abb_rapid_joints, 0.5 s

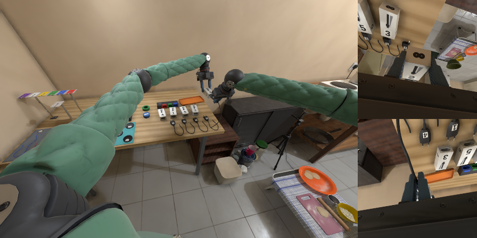R joints 91 28 -90 101 -108 66 -139, 839 70 152, 40 30 -87, -59 81 1, 5. L joints 89 24 -86 53 115 -104 -111, 966 161 154, -40 -30 -87, 59 -81 0, 44. Torso joints 578. Camera 146 34 547, 71 30 -64, 39 -92 0
T_ROB_R: MoveAbsJ [91.3,27.7,-90.1,101.3,-108.4,66.5,-138.7], vmax, fine, tool0;
T_ROB_R: g_MoveTo 5.4;
T_ROB_L: MoveAbsJ [89.4,23.9,-85.8,52.6,114.5,-104.0,-111.2], vmax, fine, tool0;
T_ROB_L: g_MoveTo 44.2;
Set_torso [578.1];

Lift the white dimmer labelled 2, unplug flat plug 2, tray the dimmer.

T_ROB_R: MoveAbsJ [91.2,28.1,-90.2,101.9,-108.6,66.4,-138.4], vmax, fine, tool0;
T_ROB_R: g_MoveTo 0.9;
T_ROB_L: MoveAbsJ [89.1,24.3,-85.5,51.6,114.5,-103.2,-109.7], vmax, fine, tool0;
T_ROB_L: g_MoveTo 34.2;
